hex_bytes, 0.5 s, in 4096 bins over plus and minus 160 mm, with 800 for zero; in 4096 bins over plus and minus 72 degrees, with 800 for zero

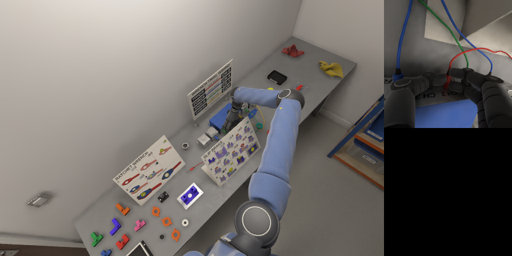R 83 1402 833, -25 94 -23, -62 -33 -72, 3, tips 0 -14 160, 15 11 160, -15 12 161. Base. Camera 2245, -12 85 52, 99 14 0

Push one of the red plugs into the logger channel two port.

88380B815800800800FFF8008008008008008008008008008027FF801
